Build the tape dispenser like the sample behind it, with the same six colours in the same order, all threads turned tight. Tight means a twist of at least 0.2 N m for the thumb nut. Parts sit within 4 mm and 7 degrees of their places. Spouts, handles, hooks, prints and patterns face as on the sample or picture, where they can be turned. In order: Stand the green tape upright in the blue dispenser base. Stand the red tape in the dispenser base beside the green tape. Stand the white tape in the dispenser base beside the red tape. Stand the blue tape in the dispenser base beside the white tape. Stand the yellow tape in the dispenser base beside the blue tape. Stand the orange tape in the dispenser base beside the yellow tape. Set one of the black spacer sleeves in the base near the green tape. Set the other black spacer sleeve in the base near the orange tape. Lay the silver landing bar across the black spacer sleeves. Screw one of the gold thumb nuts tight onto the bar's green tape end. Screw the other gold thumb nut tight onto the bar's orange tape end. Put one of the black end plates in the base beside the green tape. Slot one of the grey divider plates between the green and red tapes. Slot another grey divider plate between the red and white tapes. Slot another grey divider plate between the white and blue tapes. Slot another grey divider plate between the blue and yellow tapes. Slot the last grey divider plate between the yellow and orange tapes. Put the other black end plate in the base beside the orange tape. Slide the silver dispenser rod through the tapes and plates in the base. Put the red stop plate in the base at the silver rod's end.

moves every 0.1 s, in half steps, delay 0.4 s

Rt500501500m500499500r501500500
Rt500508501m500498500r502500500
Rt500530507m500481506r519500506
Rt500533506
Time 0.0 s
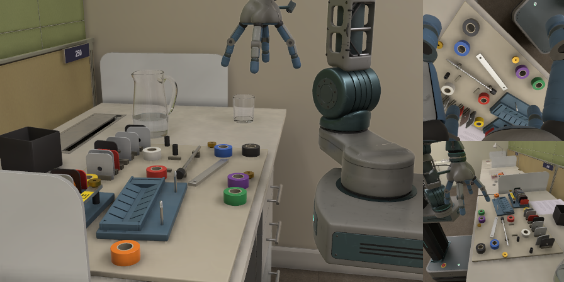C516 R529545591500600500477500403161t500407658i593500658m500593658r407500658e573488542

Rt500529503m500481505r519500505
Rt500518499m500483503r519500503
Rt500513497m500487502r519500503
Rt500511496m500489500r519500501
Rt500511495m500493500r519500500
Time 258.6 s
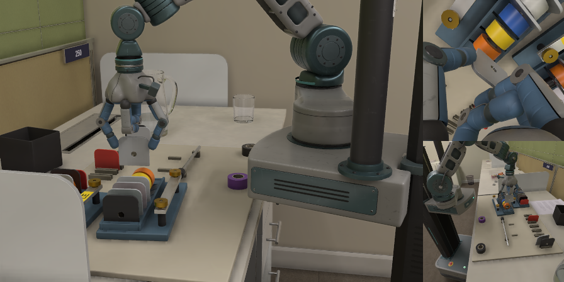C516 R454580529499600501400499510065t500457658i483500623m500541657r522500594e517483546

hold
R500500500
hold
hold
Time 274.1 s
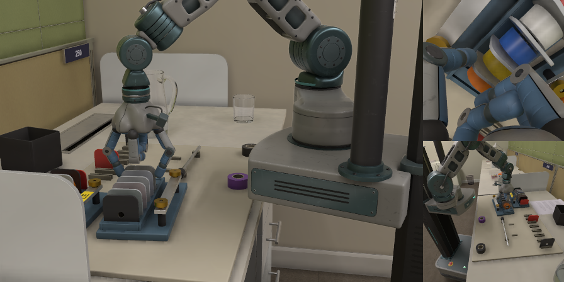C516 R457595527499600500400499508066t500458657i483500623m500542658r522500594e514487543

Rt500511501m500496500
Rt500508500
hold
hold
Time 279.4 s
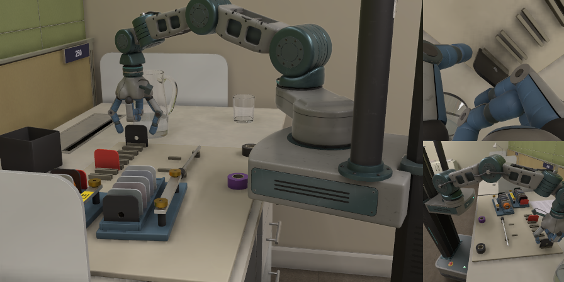C516 R440600631500600500402500518081t500450657i483500623m500550658r522500594e497515591

Rt500505500m500491498
Rt500506499m500490497
Rt500507498m500488496
Rt500508497m500488496
Rm500487496
hold
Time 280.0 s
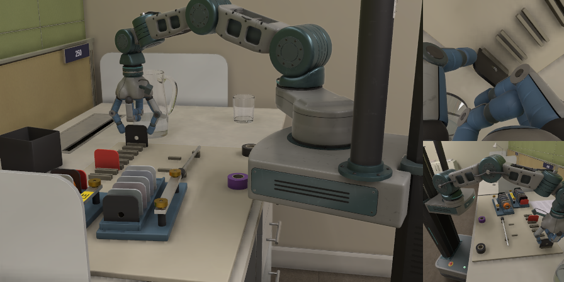C516 R440599631500600500402500518067t500458658i483500623m500543658r522500594e497515591

hold
R500478500
R501456494
R506446469
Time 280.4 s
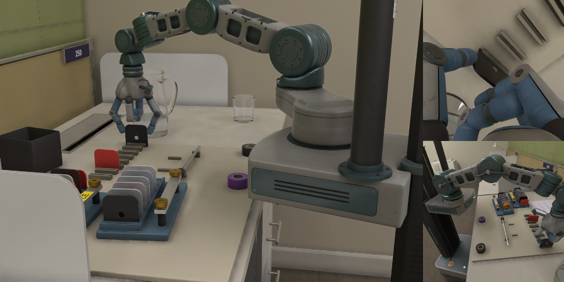C516 R440600631500600500402500518065t500458657i483500623m500542657r522500594e497515591

R513454439
R517466415500498500500
R521480401500496500500
R520490397e535462451
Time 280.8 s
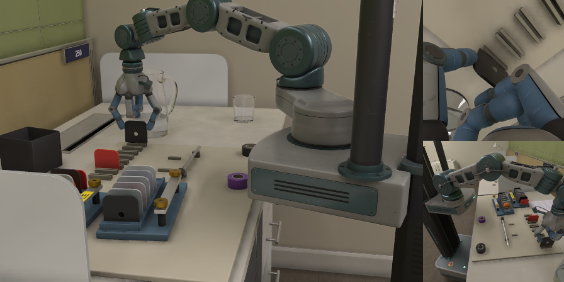C516 R440595631500600500402500518065t500458657i483500623m500542657r522500594e497512591

R520490397497496500500
R520490397
R520490397499496498500
R519490395
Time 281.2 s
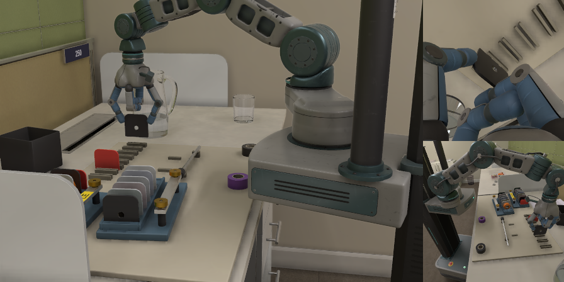C516 R443588614500600501401500517065t500458657i483500623m500542657r522500594e504501582

R520488397499496498500
R522490399
R519490398499496498500
R519490395499496498500
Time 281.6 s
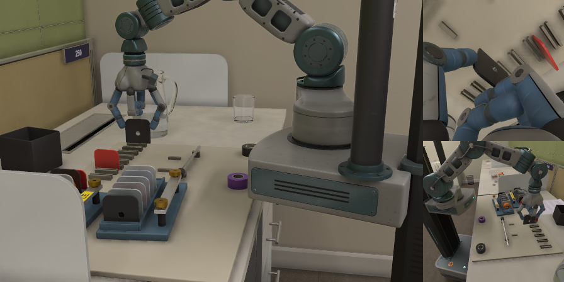C516 R447586593500600501401500515065t500458657i483500623m500542657r522500594e511493571

R520490397e522488457
R520490397498496501500
R520488400
R516490408499496498500
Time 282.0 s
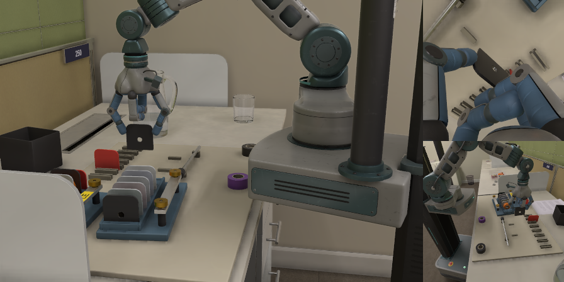C516 R452584571500600501401500512065t500458657i483500623m500542657r522500594e516487561

R515492422
R512496444499498498500
R508496465
R503498485
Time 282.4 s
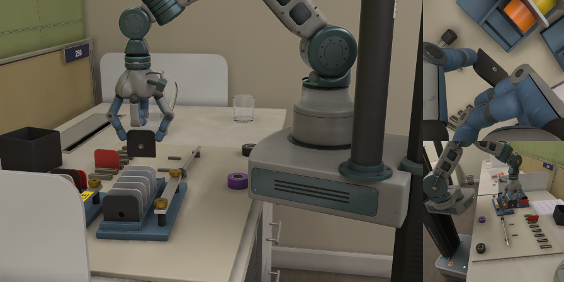C516 R456581549499600501400499510065t500458657i483500623m500542657r522500594e520483552

hold
hold
hold
R500504500
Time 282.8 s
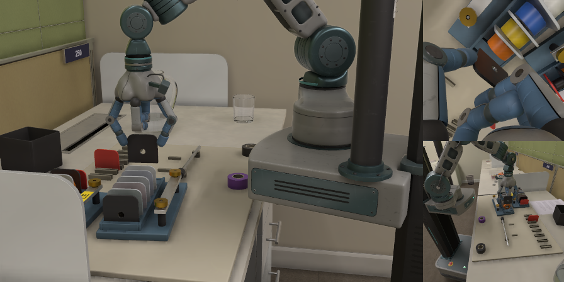C516 R458580536500600501400500509065t500458657i483500623m500542657r523500594e521482548

R500510500499500498500
R500520500
R498526501
R500536500
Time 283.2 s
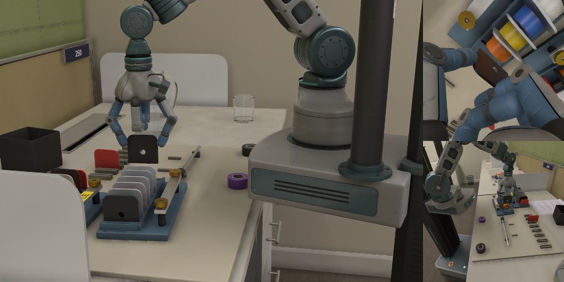C516 R458580536500600500400500508065t500458657i483500623m500542657r522500594e521482547

R500540500
R500532500
R500518500
hold
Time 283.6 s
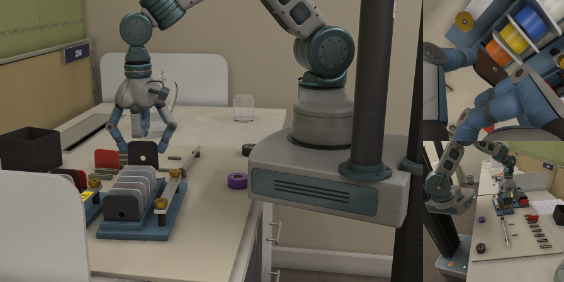C516 R458585536501600500400501508065t500458657i483500623m500542657r523500594e519483547

hold
hold
R500502500
R500504500
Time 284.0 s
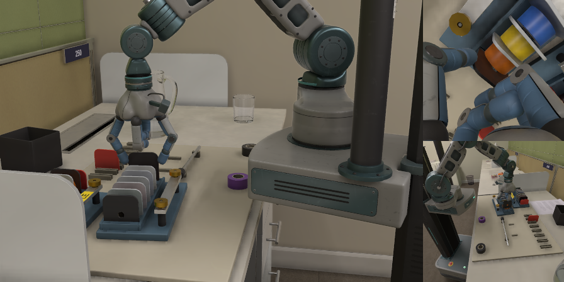C516 R459591535501600500400501508065t500458657i483500623m500542657r523500594e517485547

R498506501
R498506501
R500506500
R502508499
R500512500
R500512500
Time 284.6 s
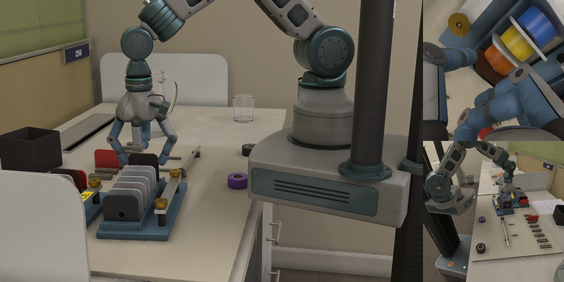C516 R458591536501600500400501508065t500458657i483500623m500542657r522500594e516486547

R500510500
R500510500
R500508500
hold
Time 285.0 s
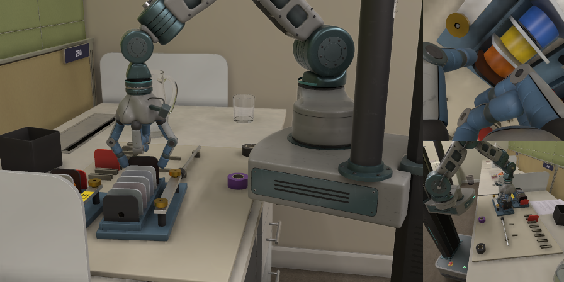C516 R458593535501600500400501508065t500458657i483500623m500542657r523500594e516486547

hold
Rt500493500m500507500
Rt500488500m500512500
Rt500484499m500513500
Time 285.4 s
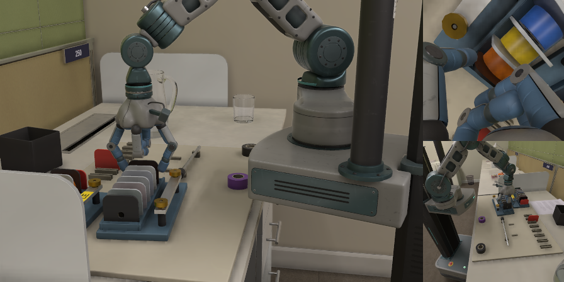C516 R458595535501600500400501508065t500458657i483500623m500542657r523500594e515487547

Rt500494500m500507500
Rt500502500m500499500
Rt500506501m500496500
hold
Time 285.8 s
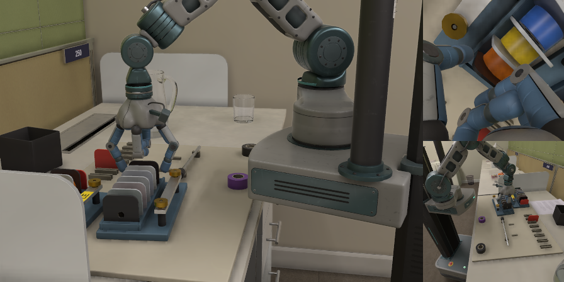C516 R458596535501600500400501508081t500450657i483500623m500550657r523500594e515487547

hold
Rt500501500
Rm500499500
hold
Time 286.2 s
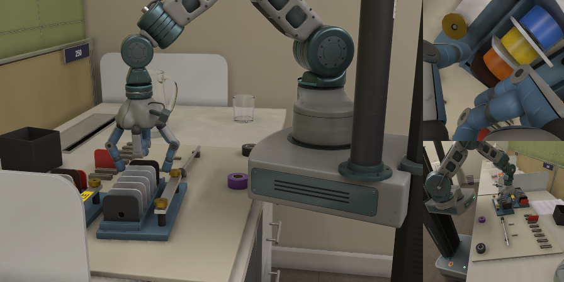C516 R458595535501600500400501508082t500450658i483500623m500551657r522500594e515487547

hold
R503466508503500500500
R511438520506502501500e537476504
R525450544514504499500
R539482569522504495500
R543500583526504494500
R546502586528506496500
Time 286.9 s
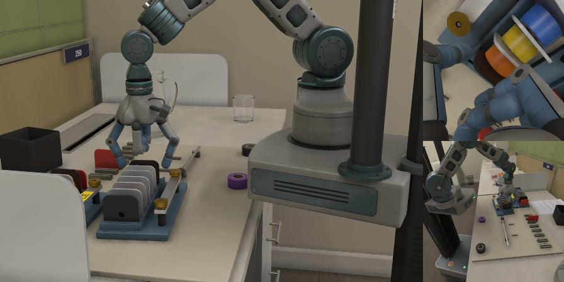C516 R459591537501600501400500509081t500450658i483500623m500550657r523500594e516486547

R547500585529506498500
R547502585530506496500
R543514583528506496500
R541530577526504497500e495518497
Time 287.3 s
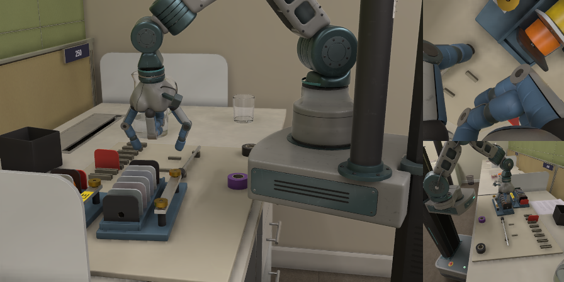C516 R467587552503599516401501512081t500450658i483500623m500550657r523500594e523482547

R532548559520504497500
R520558538514502499500
R510550523510500500500
R507532512
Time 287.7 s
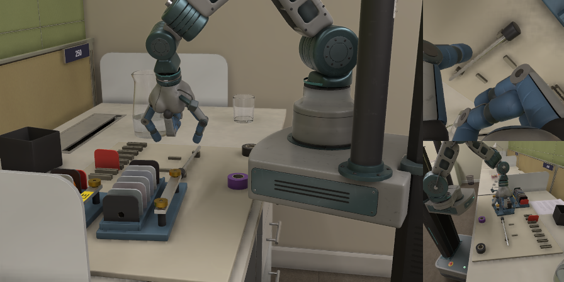C516 R476589570506594534401501517081t500450658i483500623m500550657r523500594e525480548

R505512503
R501504502
hold
hold
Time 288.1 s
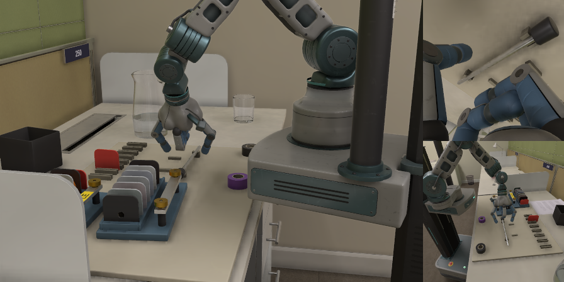C516 R480599578508590543402500518081t500450658i483500623m500550657r523500594e521486547

Rt500512500m500489500
Rt500514503m500493503
Rt500514502m500493502
Rt500516500m500493502
Rt500516498m500490501
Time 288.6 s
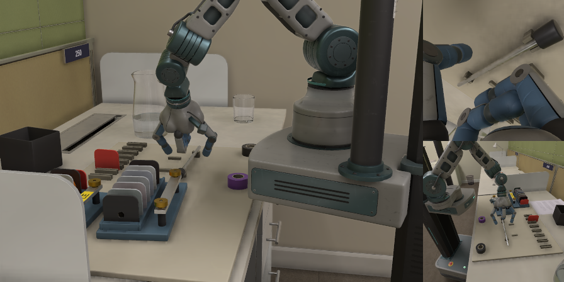C516 R481600578508590543402500518081t500450658i483500623m500550657r523500594e520487547

Rt500512498m500490500
Rm500488499
Rm500487498
Rm500489498
